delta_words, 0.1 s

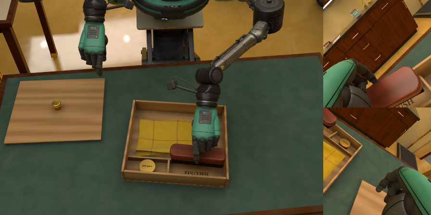R -187 805 826, 0 100 -1, -7 -1 -100, 34, tips 15 13 125, 15 80 125, 6 43 74, -10 40 66, -21 39 59. L 104 900 567, -1 97 -24, 12 24 96, 30, tips 13 -16 124, 15 -77 125, 6 -45 62, -10 -43 56, -22 -42 51. Base. Camera 1008, 0 78 63, 100 0 0

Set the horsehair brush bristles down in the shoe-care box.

R away 1 close 1t500500500m500500500r500500500l500500500 L down 3 near 9 tipaway 0 close 15t503470492i503530492m500501500r500501501l500500500 B500500500
